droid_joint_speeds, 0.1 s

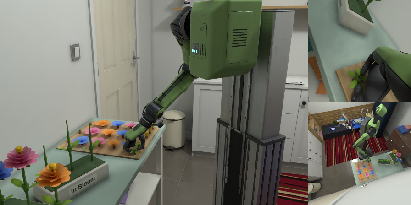R joints -44 37 103 -23 37, 246 -361 18, 0 -8 -100, 100 -8 1, 12, tips 17 28 106, 17 65 107, 6 44 68, -10 41 61. Torso joints 811. Base. Camera 668 761 643, -41 -86 -30, -90 43 -1

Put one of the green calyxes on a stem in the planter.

[-0.05, 0.06, 0.08, -0.04, 0.06, 0.91, 0.007, 0.010, -0.006, 0.004, -0.011, -0.003, 0.000, 0.002, -0.012, 0.000, 0.000, 0.000, 0.000, 0.000, 0.000, 0.00]
